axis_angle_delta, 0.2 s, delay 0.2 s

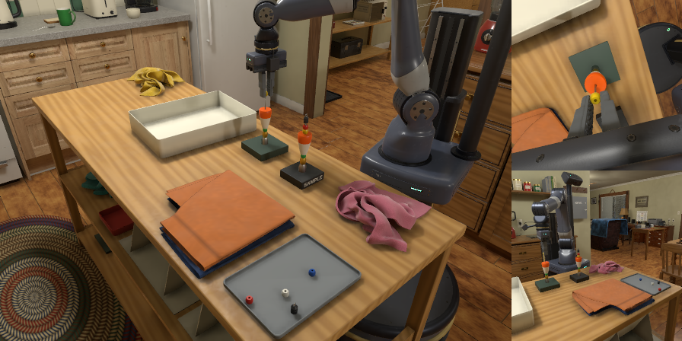R 322 -361 200, 0 1 -100, -94 35 1, 13. Base. Camera 1227 318 621, -67 -53 -52, -62 78 0

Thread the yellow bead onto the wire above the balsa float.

position: 0.0 -0.1 -0.5; rotation: -0.84 -0.39 0.37 0.1; gripper: 0.9
base: 0.0 0.0 0.0
